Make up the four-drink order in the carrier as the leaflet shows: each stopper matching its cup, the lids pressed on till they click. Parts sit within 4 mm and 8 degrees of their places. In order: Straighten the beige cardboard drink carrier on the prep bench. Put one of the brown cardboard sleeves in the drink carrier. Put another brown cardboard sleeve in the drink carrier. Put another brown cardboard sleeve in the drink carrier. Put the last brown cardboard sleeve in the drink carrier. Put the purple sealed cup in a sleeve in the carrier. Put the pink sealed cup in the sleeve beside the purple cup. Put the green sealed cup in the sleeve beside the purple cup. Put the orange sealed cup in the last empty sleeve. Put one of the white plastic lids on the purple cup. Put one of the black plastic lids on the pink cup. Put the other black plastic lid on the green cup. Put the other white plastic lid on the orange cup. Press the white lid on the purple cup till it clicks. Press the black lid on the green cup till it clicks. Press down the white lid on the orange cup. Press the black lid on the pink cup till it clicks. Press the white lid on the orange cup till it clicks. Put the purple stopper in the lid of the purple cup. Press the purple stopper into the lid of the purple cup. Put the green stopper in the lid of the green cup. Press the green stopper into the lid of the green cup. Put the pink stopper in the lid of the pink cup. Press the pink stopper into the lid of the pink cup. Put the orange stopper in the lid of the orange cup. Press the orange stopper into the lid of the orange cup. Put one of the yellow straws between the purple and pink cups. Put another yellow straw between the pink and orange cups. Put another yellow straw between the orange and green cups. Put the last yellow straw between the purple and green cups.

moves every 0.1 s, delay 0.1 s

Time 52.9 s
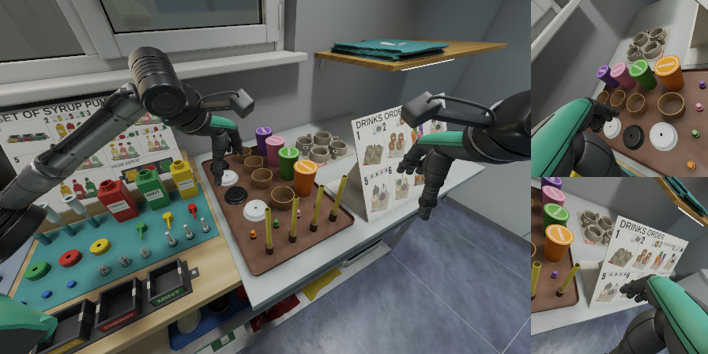C540 R564565312500600500529500596096t515488623i521606624m504606625r487607622l472604602e617548236 L476567337500600500472500404096t515512623i521394624m504394625r488393622l472396602e395556292

hold
L496501508500500499500
L489503520499501497500
L482505533499501495500
L478506541499501494500
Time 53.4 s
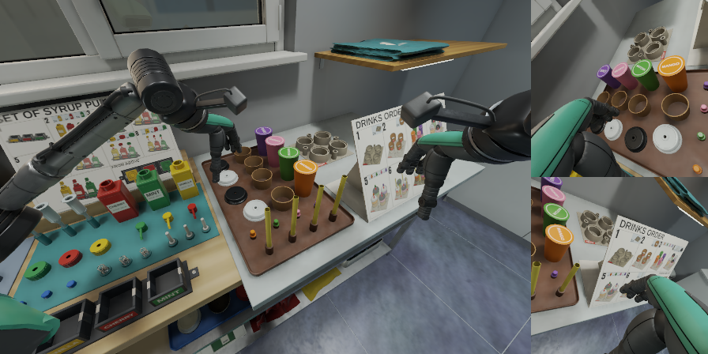C540 R564565312500600500529500596096t515488623i521606624m504606625r487607622l472604602e616548236 L473567342502600499471499404096t515512623i521394624m504394625r488393622l472396602e394556291

L476506545498502494500
L476506546498502494500
L476507546499502493500
L476507546499501493500
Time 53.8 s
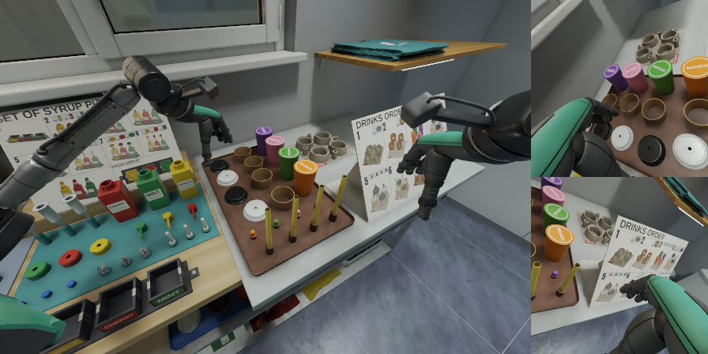C540 R564565312500600500529500596096t515488623i521606624m504606625r487607622l472604602e617548236 L465570361511599495469499405096t515512623i521394624m504394625r488393622l472396602e392556289

L476507546499501494500
L477507546499501494500
L479507543499501494500
L481506537499501495500
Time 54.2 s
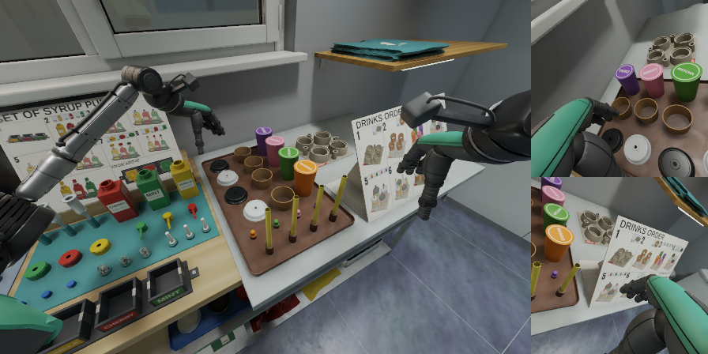C540 R564565312500600500529500596096t515488623i521606624m504606625r487607622l472604602e617548236 L455573380520598492467499406096t515512623i521394624m504394625r488393622l472396602e396558293

L488504525500501497500
L495502511
R500499499
hold
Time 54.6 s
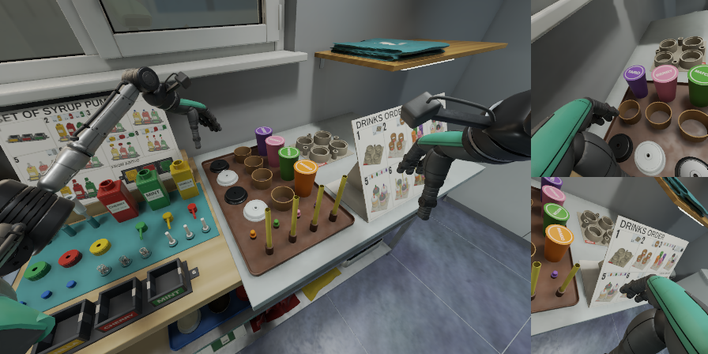C540 R564565312500600500529500596096t515488623i521606624m504606625r487607622l472604602e617548236 L451574388523597491466500406096t515512623i521394624m504394625r488393622l472396602e402558297

L500499499500500500500
hold
B500499500
B503496499
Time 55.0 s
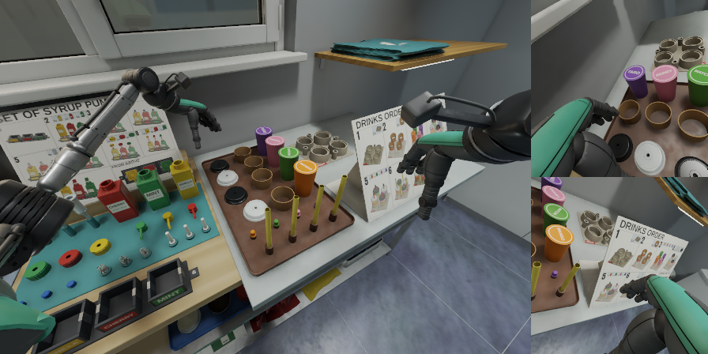C540 R564565312500600500529500596096t515488623i521606624m504606625r487607622l472604602e617548236 L451574388523597492466500406096t515512623i521394624m504394625r488393622l472396602e402558297

B509489498
B515481497
B520472496
B525465494
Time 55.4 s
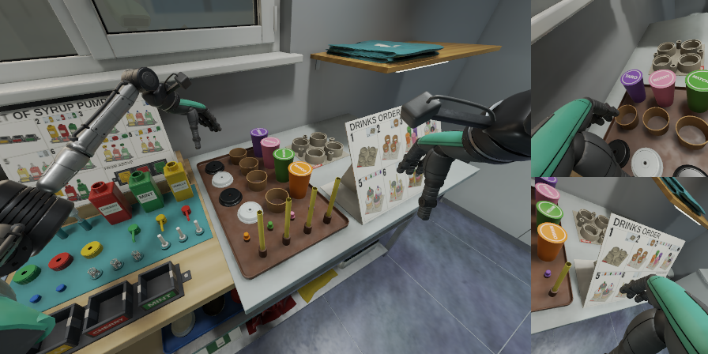C540 R564565312501600500529499596096t515488623i521606624m504606625r487607622l472604602e616548236 L452574388524597492466500406096t515512623i521394624m504394625r488393622l472396602e401558297

B530459493
B534455492
L501500501 B536451492
B538448491
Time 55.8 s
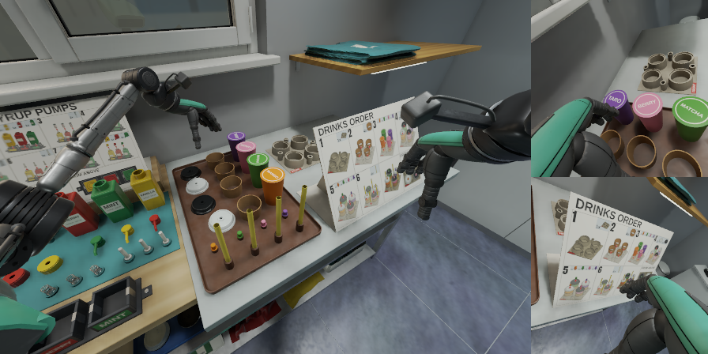C540 R564565312500600500529500596096t515488623i521606624m504606625r487607622l472604602e614548235 L451574388523597492466500406096t515512623i521394624m504394625r488393622l472396602e399558296

B540446491
B540446491
B539446491
B538448491
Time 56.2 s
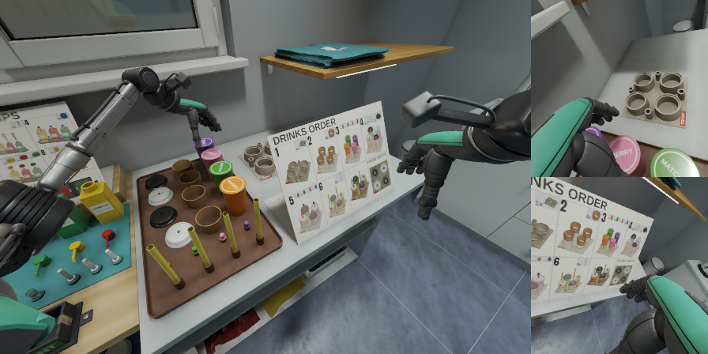C540 R564565312500600500529500596096t515488623i521606624m504606625r487607622l472604602e613548235 L451574388523597492466500406096t515512623i521394624m504394625r488393622l472396602e398558296

B536451492
B533456493
B528462493
B524468494
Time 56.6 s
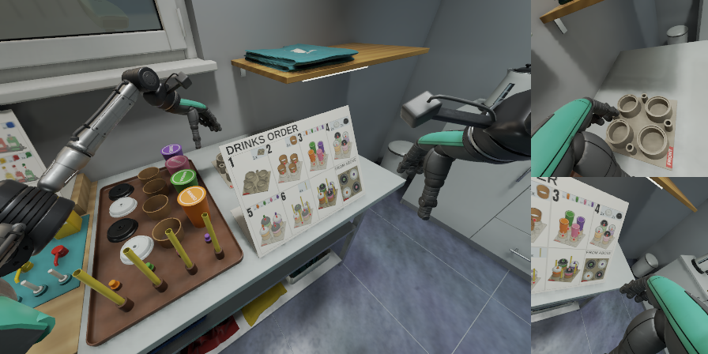C540 R564565312500600500529500596096t515488623i521606624m504606625r487607622l472604602e613548235 L451574388523597491466500406096t515512623i521394624m504394625r488393622l472396602e399558296

B519475496
B513482498
B507490498
hold
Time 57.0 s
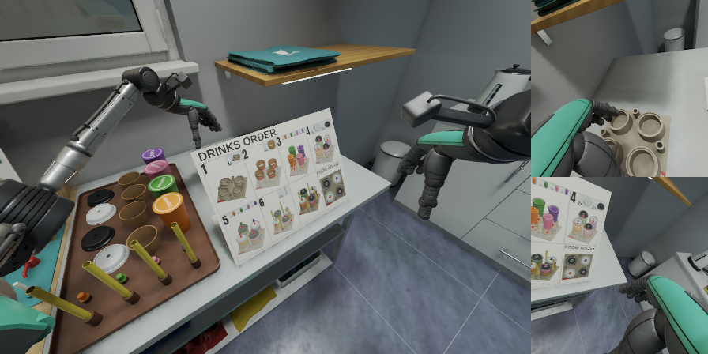C540 R564565312500600500529500596096t515488623i521606624m504606625r487607622l472604602e615548235 L451574388523597491466500406096t515512623i521394624m504394625r488393622l472396602e400558296

hold
hold
hold
hold
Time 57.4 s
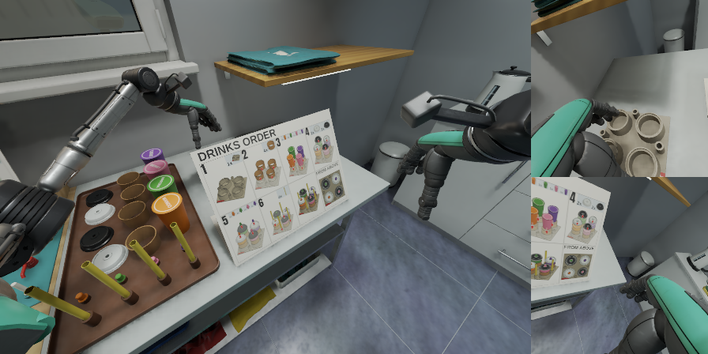C540 R564565312500600500529500596096t515488623i521606624m504606625r487607622l472604602e617548236 L451574388523597492466500406096t515512623i521394624m504394625r488393622l472396602e402558297

hold
hold
hold
hold
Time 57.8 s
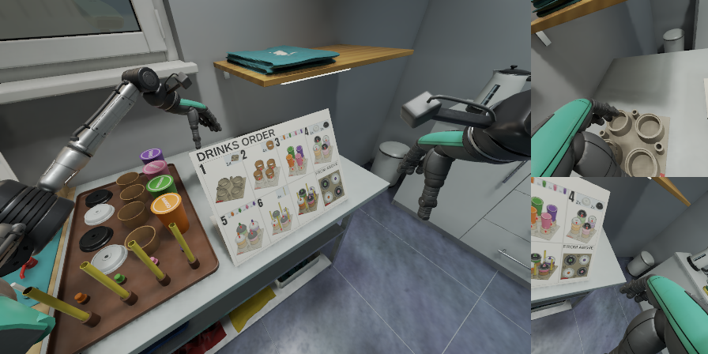C540 R564565312500600500529500596096t515488623i521606624m504606625r487607622l472604602e617548236 L451574388523597492466500406096t515512623i521394624m504394625r488393622l472396602e402558297

Lr500502500
Li501500500m501500500r500520501l501508504
Li502500500r501552487l503537506
Li502500500m502500500r502562457l507561486
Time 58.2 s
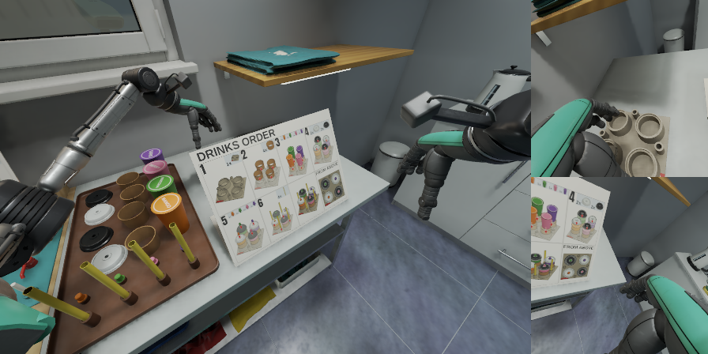C540 R564565312500600500529500596096t515488623i521606624m504606625r487607622l472604602e617548236 L451574388523597492466500406096t515512623i522395624m505394625r488407623l473401605e402558297

Lr502541447l506553460
Ll505526456
Lr501501488
Lr500500498
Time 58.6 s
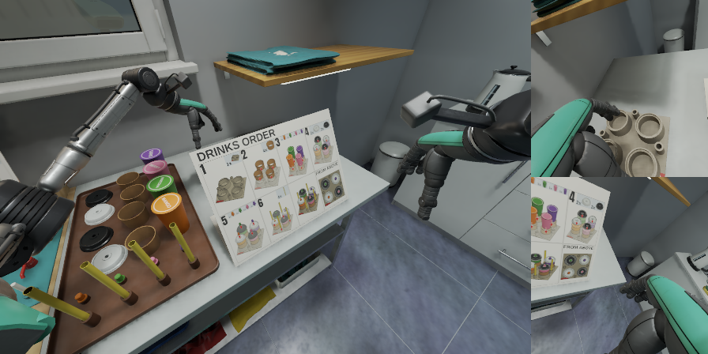C540 R564565312500600500529500596096t515488623i521606624m504606625r487607622l472604602e617548236 L451574388523597492466500406096t515512623i523394624m506394625r490460570l479462567e402558297

L500502500t500498501i501505501m500503500r500500497l500499495
L498513502499501500500t500495501m500505500
L497527505499503500500t500496501i500504501m500505500
L496540507498504500500t500496501i500502500m500501500r500500499
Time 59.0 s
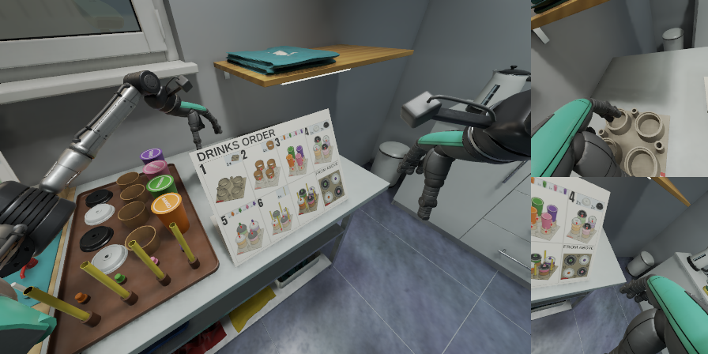C540 R564565312500600500529500596096t515488623i521606624m504606625r487607622l472604602e617548236 L451578389523597491465499406095t515509624i524399625m506398625r490460567l479461560e402559297

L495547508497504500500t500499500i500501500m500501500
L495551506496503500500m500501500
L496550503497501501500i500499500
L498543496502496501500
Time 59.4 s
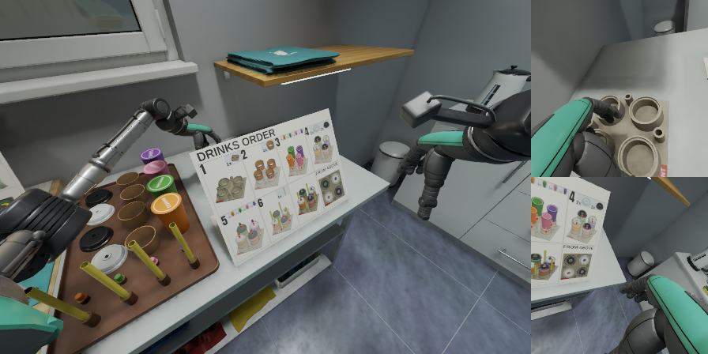C540 R564565312500600500529500596096t515488623i521606624m504606625r487607622l472604602e617548236 L449597391522596485460495408092t515507624i524400625m506399625r490460566l479461560e405564297

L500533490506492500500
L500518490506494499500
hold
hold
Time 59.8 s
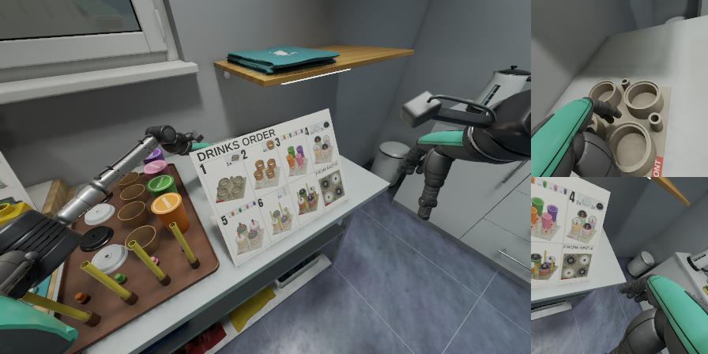C540 R564565312500600500529500596096t515488623i521606624m504606625r487607622l472604602e617548236 L449609389524597492467501406092t515507624i524400625m506399625r490460566l479461560e402570292

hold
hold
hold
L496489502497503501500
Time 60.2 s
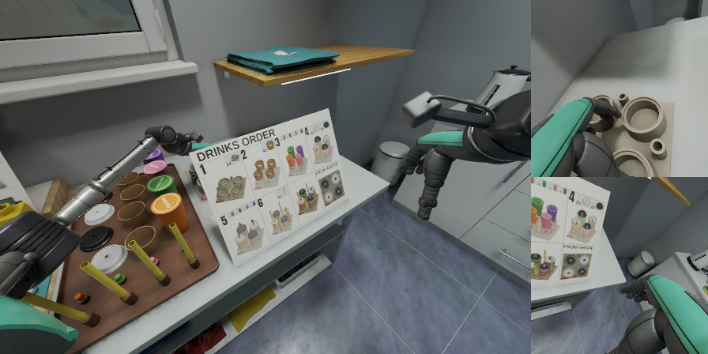C540 R564565312500600500529500596096t515488623i521606624m504606625r487607622l472604602e617548236 L449609389524597492467501406092t515507624i524400625m506399625r490460566l479461560e401570291

L492481502495506501500
L486485494495505501500
L483499484
L485509480502496500500e474499477
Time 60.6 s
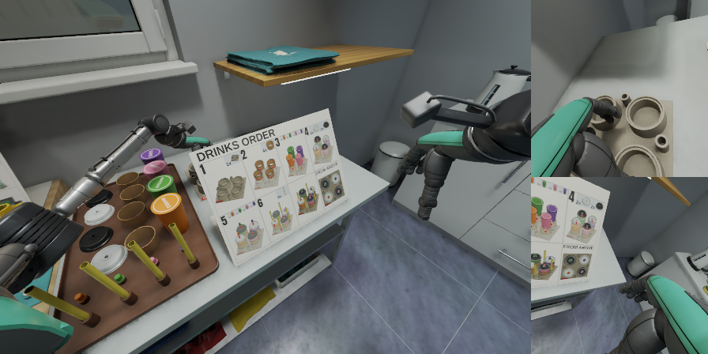C540 R564565312500600500529500596096t515488623i521606624m504606625r487607622l472604602e616548236 L445604387521597485462495408092t515507624i524400625m506399625r490460566l479461560e402567293

L493512481506493499500e472499473
L499509488505494499500
L501504495
hold
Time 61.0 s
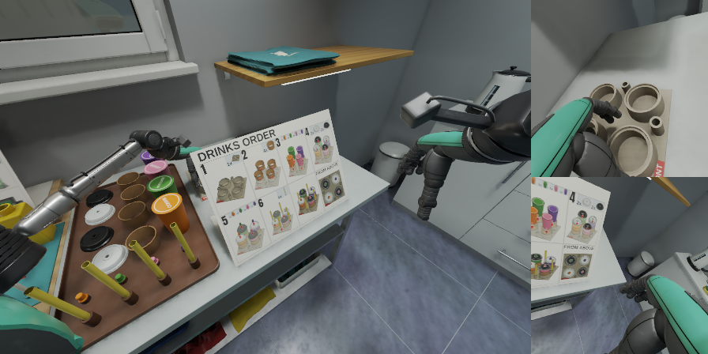C540 R564565312500600500529500596096t515488623i521606624m504606625r487607622l472604602e617548236 L442608382523597493468500405092t515507624i524400625m506399625r490460566l479461560e393567285

hold
hold
L500499500
hold
